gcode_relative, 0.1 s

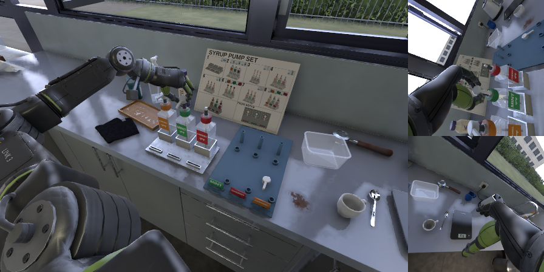R 585 -108 372, 0 0 -100, 100 0 0, 96, tips 15 -12 123, 21 106 124, 4 106 125, -13 107 122, -28 104 102. L 423 561 226, 43 14 -89, -76 59 -27, 19, tips 15 -31 123, 24 -64 125, 7 -65 125, -10 -43 56, -22 -42 51. Base. Head 48 41. Camera 79 66 576, 50 56 -66, 74 -67 0

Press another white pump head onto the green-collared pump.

T2 G91 G1 X0.7 Y0.5 Z-0.8 A-0.2 B0.9 C0.0 S4.0
